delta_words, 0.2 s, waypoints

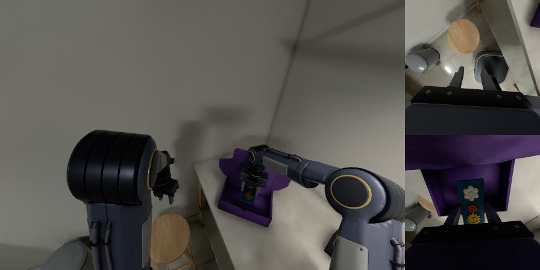R 219 620 437, 0 100 -1, 92 -1 -39, 54. L -155 594 377, -1 100 0, 94 1 -33, 40. Base. Camera 761, 0 57 82, 100 0 0

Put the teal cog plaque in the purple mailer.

R left 36 down 16 away 30 tipaway 0 close 13 B500500500
